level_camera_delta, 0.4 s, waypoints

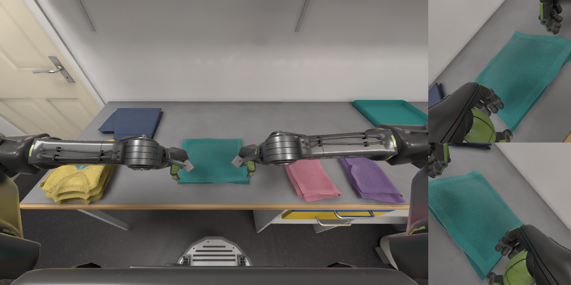R 119 469 279, 3 99 -12, -29 13 95, 39, tips 15 20 124, 21 74 125, 4 74 126, -12 74 122, -28 76 109. L -123 469 266, -3 99 -12, -29 -13 -95, 38, tips 15 -21 124, 21 -74 125, 4 -74 125, -13 -74 121, -27 -76 109. Base. Head 0 49. Camera 1355, 0 75 66, 100 0 0

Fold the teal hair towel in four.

R462504593506456504501t500499500i500501500m500501500r500501500l500501500 L539504515506551497501t500501500i500499500m500499500r500499500l500499500 B500500500 E500500
